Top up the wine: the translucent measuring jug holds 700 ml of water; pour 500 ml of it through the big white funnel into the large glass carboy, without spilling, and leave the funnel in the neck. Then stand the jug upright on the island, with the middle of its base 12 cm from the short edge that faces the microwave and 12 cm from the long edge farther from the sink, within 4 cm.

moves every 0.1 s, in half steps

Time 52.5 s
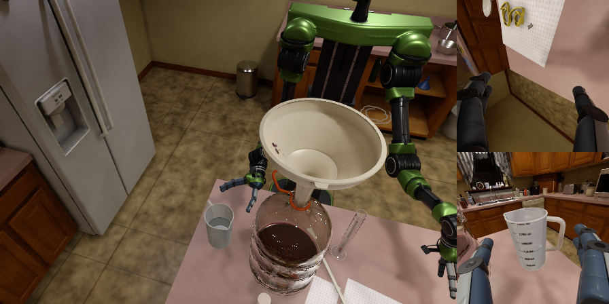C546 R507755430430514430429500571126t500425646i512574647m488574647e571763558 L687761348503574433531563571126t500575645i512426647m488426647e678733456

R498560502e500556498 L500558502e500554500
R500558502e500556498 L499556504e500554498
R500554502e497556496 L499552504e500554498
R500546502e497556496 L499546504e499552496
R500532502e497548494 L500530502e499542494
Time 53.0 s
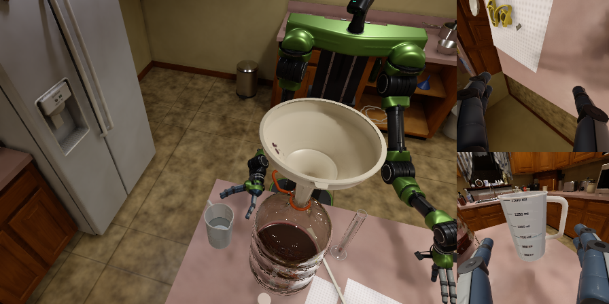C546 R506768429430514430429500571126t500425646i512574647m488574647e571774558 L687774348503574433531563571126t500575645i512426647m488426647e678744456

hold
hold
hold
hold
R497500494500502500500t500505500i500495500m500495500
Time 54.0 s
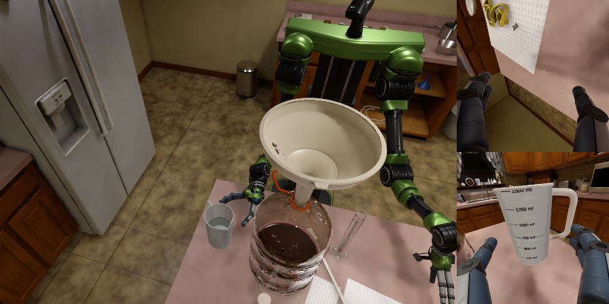C546 R504771423425514435435500576119t500432646i512568647m488568647e568777550 L687776348503574433531563571126t500575645i512426647m488426647e678747456

R476504447500524500500t500499499i500500499m500500499
R471504454498526500500
R464504459500526500500
R457504464500524500500
R455504468500520498500
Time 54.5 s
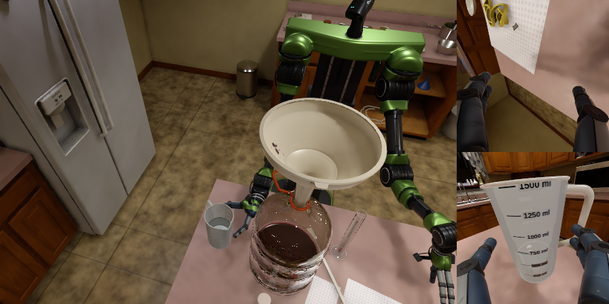C546 R498773412414514451450499587120t500431645i512568646m488568646e564775537 L687776348503574433531563571126t500575645i512426647m488426647e678747456

R460504475498516498500t500501500i500499500m500499500
R469504482t500505501i500496501m500496501
R479502491500506500500t500501500i500499500m500499500
R487500496t500501500i500499500m500499500
R494500501500502500500
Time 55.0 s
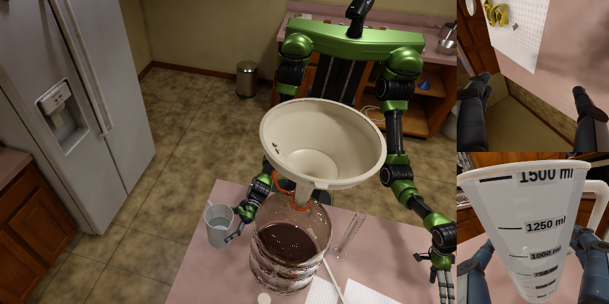C546 R492774408411514457457500590116t500433646i512566647m488566647e561774530 L687776348503574433531563571126t500575645i512426647m488426647e678747456

hold
Rt500504500i500496500m500496500
Rt500505500i500495500m500495500
Rt500505500i500495500m500495500
Rt500505500i500495500m500495500
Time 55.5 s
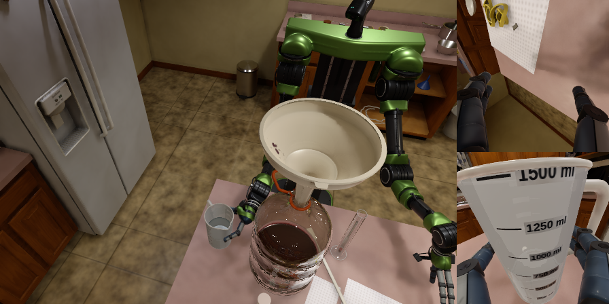C546 R491774408411514458457500590106t500438646i512561647m488561647e561773530 L687776348503574433531563571126t500575645i512426647m488426647e678747456

Rt500505500i500495500m500495500
Rt500499500i500495500m500495500
Rt500499500i500500501m500495500
Rt500505501i500497501m500497501
Rt500517501i500489501m500491501
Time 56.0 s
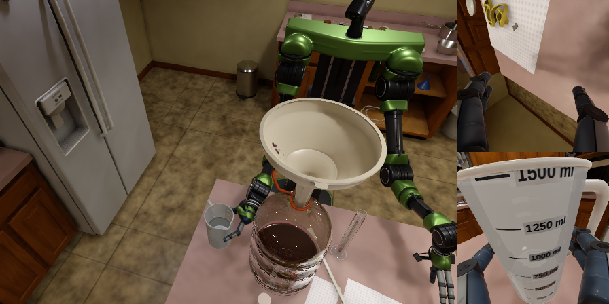C546 R491774408411514458457500590102t500438645i512559647m488557647e561773530 L687776348503574433531563571126t500575645i512426647m488426647e678747456

Rt500527500i500481500m500483501
Rt500529500i500479501m500480501
Ri500477500m500478500
hold
hold
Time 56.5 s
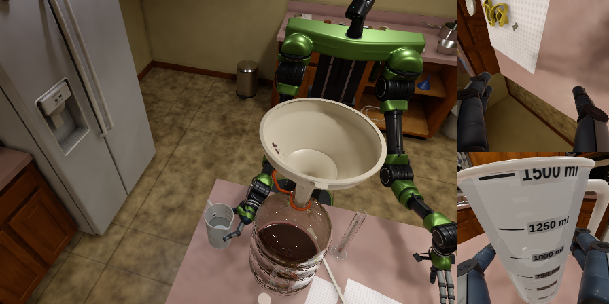C546 R491774408411514458457500590098t500443645i512558647m488556647e561773530 L687776348503574433531563571126t500575645i512426647m488426647e678747456

R498490502
R496478503
R490454501500502500500
R482426502
R472398502500504500500
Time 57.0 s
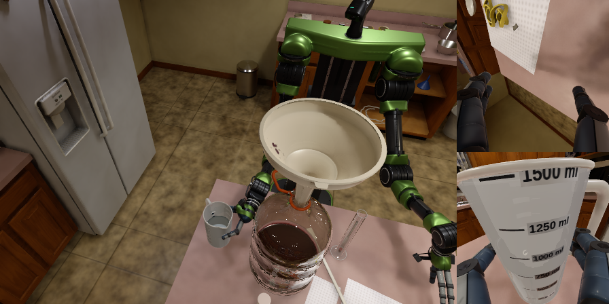C546 R490769408410515458458500591097t500443645i512558647m488556647e561773529 L687776348503574433531563571126t500575645i512426647m488426647e678747456

R462378503
R452364503
R446360502
R444360502500498500500
R445358500500494500500
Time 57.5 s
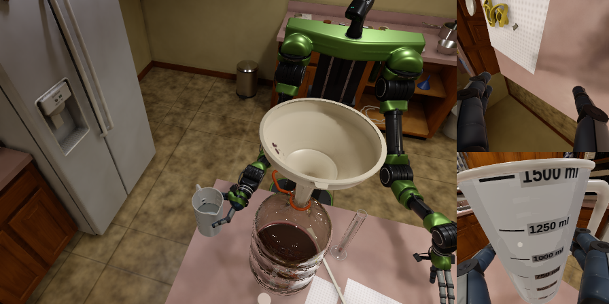C546 R480744408410515459459500591097t500443645i512558647m488556647e555769520 L687776348503574433531563571126t500575645i512426647m488426647e678747456

R449356497500490502500 L501498504
R454354492498488502500
R462354487498486502500
R469354482498484502500
R479352477498482502500
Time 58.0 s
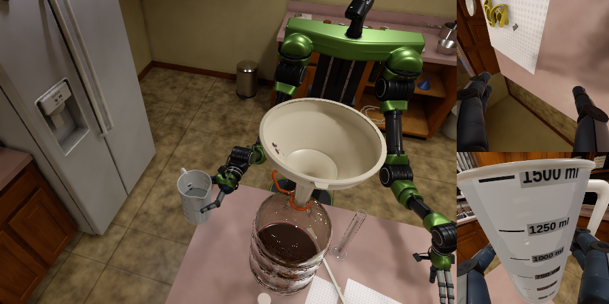C546 R471717405413515452452500588097t500443645i512558647m488556647e544760508 L687776348503574433531563571126t500575645i512426647m488426647e678748456

R486352474498480502500
R496352468498480500500
R501352467498478500500
R507352465498478500500
R513352464498478500500
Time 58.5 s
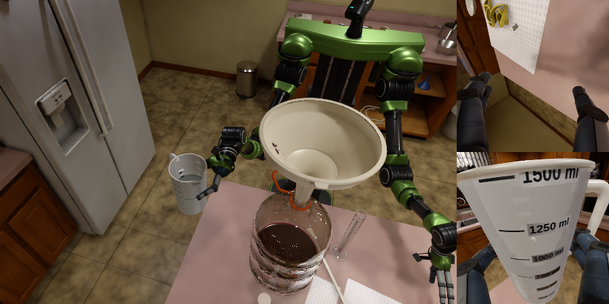C546 R469688398421514441440500580097t500443645i512558647m488556647e533745495 L687776348503574433531563571126t500575645i512426647m488426647e678748456

R517354465500478500500
R520352469500476500500
R520352473502476502500
R521350477502476502500
R524350481503476504500
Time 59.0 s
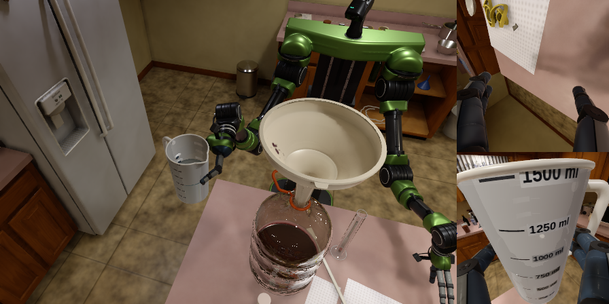C546 R473660390431515429428500570097t500443645i512558647m488556647e524723484 L687776348503574433531563571126t500575645i512426647m488426647e678748456

R524350486503476504500
R527350492503476506500
R530350496503474508500
R535350501504474512500
R539350505506472513500
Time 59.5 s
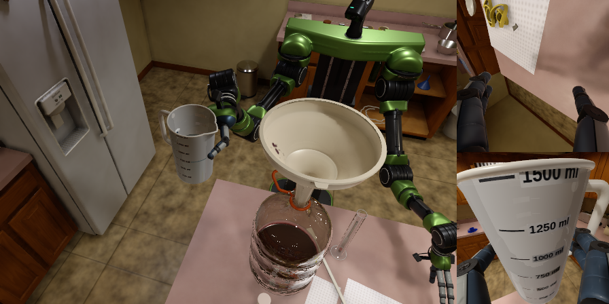C546 R478631387444514419417495556097t500443645i512558647m488556647e518697479 L687776348503574433531563571126t500575645i512426647m488426647e678748456

R546354508507470519500
R551360507507468523500
R557376504508468529500
R563394499509468533500
R564420493507468537500
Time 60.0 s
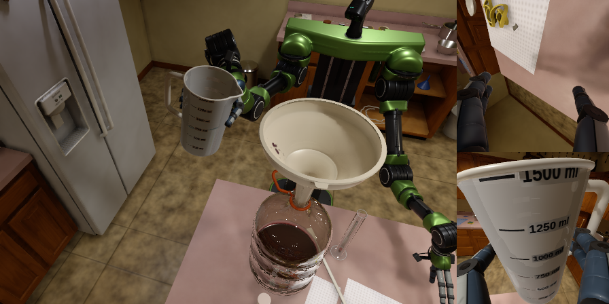C546 R487605386460512409410478537097t500443645i512558647m488556647e518670479 L687776348503574433531563571126t500575645i512426647m488426647e678748456

R565442487506468540500
R562462481506470540500
R562476479506470542500
R559486478504472542500
R557492478502472544500
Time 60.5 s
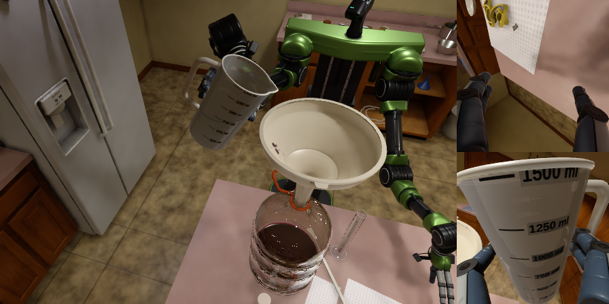C546 R500598381477507403414452517097t500442645i512558647m488556647e522658479 L687776348503574433531563571126t500575645i512426647m488426647e678748456

R552496481502476542500
R544498484502480540500
R535498489501486536500
R523496495500490530500
R514494500499494522500
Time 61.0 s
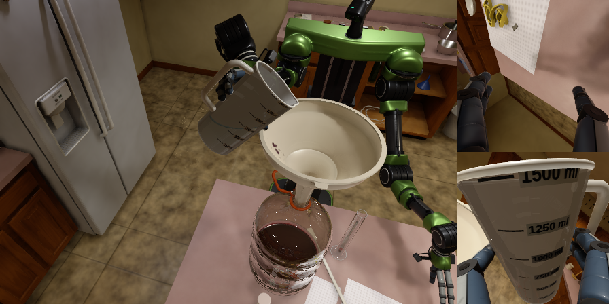C546 R508598377489504401428431505097t500442645i512557647m488556647e526654479 L687776348503574433531563571126t500575645i512426647m488426647e678748456

R506492503498498516500t500529499
R505494505
hold
R503496506501500504500
hold
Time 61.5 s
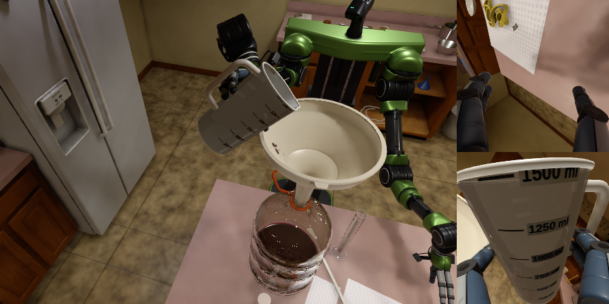C546 R509598377490503401433426505097t500442645i512557647m488556647e527653478 L687776348503574433531563571126t500575645i512426647m488426647e678748456

R503494506
hold
hold
R505492507499500504500
R507490509497500506500
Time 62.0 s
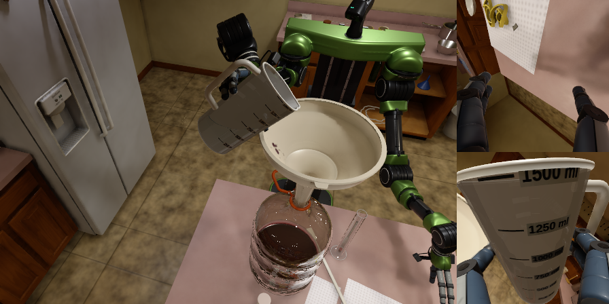C546 R509598377490503401433426504097t500442645i512557647m488556647e527653478 L687776348503574433531563571126t500575645i512426647m488426647e678748456

R507488509498500512500
R507488507498500516500
R505488507499500520500
R505488507497500523500
R503488506497500523500
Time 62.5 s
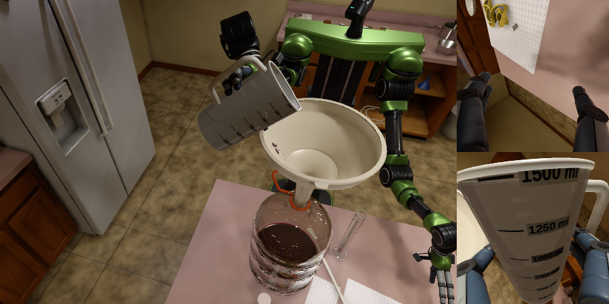C546 R509596377490501401441420505097t500442645i512557647m488556647e528652478 L687776348503574433531563571126t500575645i512426647m488426647e678748456

R505488505497500521500
R505490505499500518500
R505490507498500516500
R505490507498500516500
R505490507498500514500
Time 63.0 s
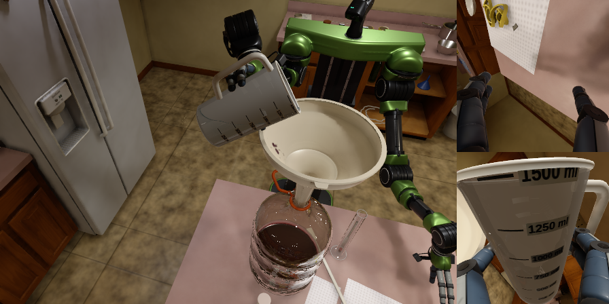C546 R510595377490499401450414506097t500442645i512557647m488555647e529652478 L687776348503574433531563571126t500575645i512426647m488426647e678748456

R505492505500500514500
R505492505500500512500
R505492505500500512500
R505492505498500512500
R505492505498500512500
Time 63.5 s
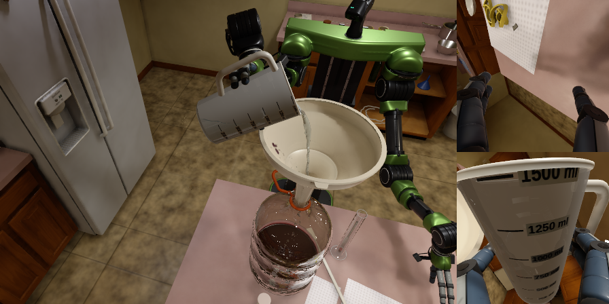C546 R510595377490498400457410506097t500442645i512557647m488555647e530651477 L687776348503574433531563571126t500575645i512426647m488426647e678748456

R505494505497500510500
R505494505499500510500
R505494505499500510500
R505494507499500510500
R505494507499500510500
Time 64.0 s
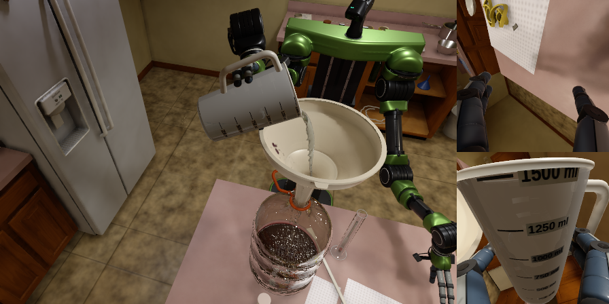C546 R511594377491497401463407507097t500442645i512557647m488555647e531651477 L687776348503574433531563571126t500575645i512426647m488426647e678748456

R505494507499500508500
R505494505499500508500
R505494505499500508500
R505494505499500508500
R505494505499500508500
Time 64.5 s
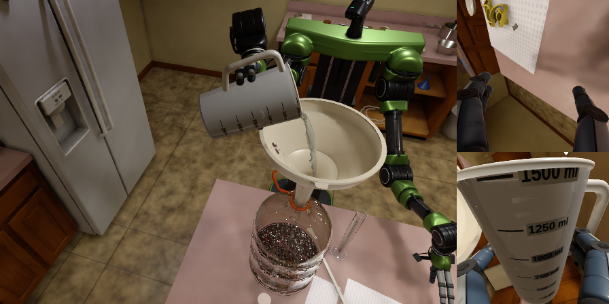C546 R511594377491496401469405507097t500442645i512557647m488555647e531652477 L687776348503574433531563571126t500575645i512426647m488426647e678748456

R505494505499500508500
hold
R503496506499500506500
R503496506
R503496506499500506500
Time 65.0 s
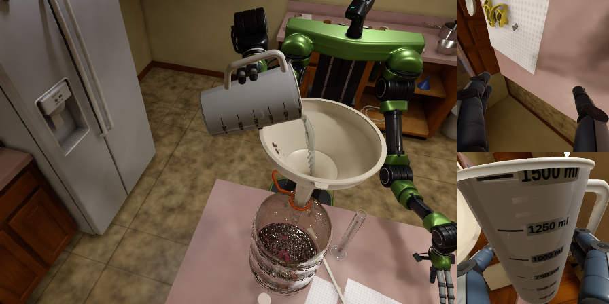C546 R512593377491495401473404507097t500442645i512557647m488556647e532652476 L687776348503574433531563571126t500575645i512426647m488426647e678748456

R505496505
R505496505499500504500
hold
R503496506499500504500
hold
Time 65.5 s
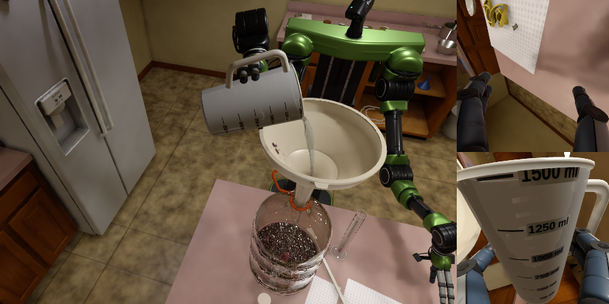C546 R512593377491495401475403508097t500442645i512557647m488556647e532652476 L687776348503574433531563571126t500575645i512426647m488426647e678748456

hold
hold
R503496504500500502500
hold
hold
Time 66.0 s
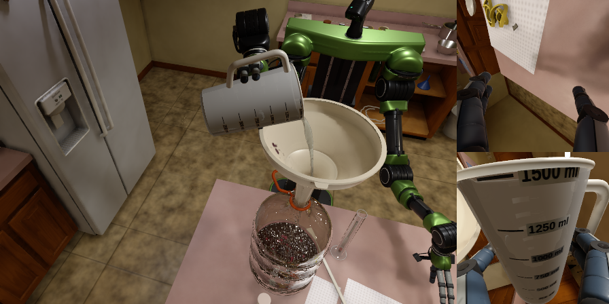C546 R512593377491494401476403508097t500442645i512557647m488556647e532652476 L687776348503574433531563571126t500575645i512426647m488426647e678748456

R501498506
R501498506
hold
hold
hold
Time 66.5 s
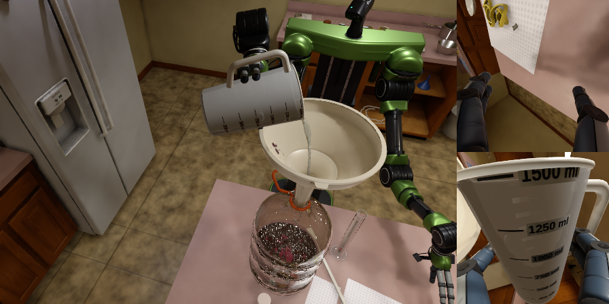C546 R512593377491495401476403507097t500442645i512557647m488556647e532652476 L687776348503574433531563571126t500575645i512426647m488426647e678748456

hold
hold
hold
hold
hold
